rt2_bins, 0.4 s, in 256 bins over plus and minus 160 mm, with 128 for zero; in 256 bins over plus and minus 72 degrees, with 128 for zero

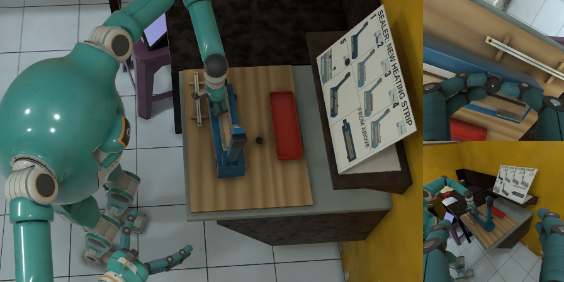R 412 -277 547, 24 93 -30, 97 -26 -4, 126, tips 0 -75 146, 12 74 147, -12 74 147. L 334 332 94, 0 0 -100, -72 69 0, 18, tips 0 19 130, 12 -17 131, -12 -16 131. Base. Camera 634 -633 1816, -14 43 -89, 94 34 2

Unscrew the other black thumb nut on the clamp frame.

0 128 128 128 128 128 128 0 128 128 128 128 128 128 128 128 128 128 127 128 128 128 200 228 128 127 127 128 129 127 128 129 127 128 128 128
